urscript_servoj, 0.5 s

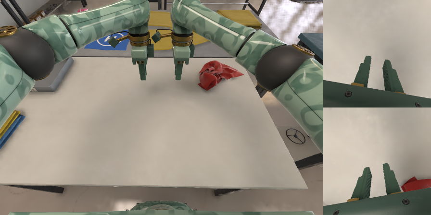R joints 91 6 -74 53 125 -127 0, 586 -66 149, -13 1 -99, 99 1 -13, 24. L joints 98 8 -90 54 134 -115 -5, 584 68 149, -14 -1 -99, 99 1 -14, 24. Torso joints 290. Base. Head 0 54. Camera 159 -2 516, 59 0 -81, 0 -100 0
servoj([1.5835, 0.1074, -1.2932, 0.9207, 2.1836, -2.2205, 0.0061]) # right
rq_move(200) # right
servoj([1.7110, 0.1405, -1.5780, 0.9360, 2.3349, -2.0154, -0.0956]) # left
rq_move(199) # left
set_torso([0.290])
set_base([0.000, 0.000, 0.0000])
set_head([-0.0018, 0.9419])

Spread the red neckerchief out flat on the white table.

servoj([1.5838, 0.1060, -1.2936, 0.9191, 2.1833, -2.2208, 0.0061]) # right
servoj([1.7107, 0.1415, -1.5776, 0.9365, 2.3346, -2.0148, -0.0963]) # left
set_base([0.002, -0.031, -0.0001])
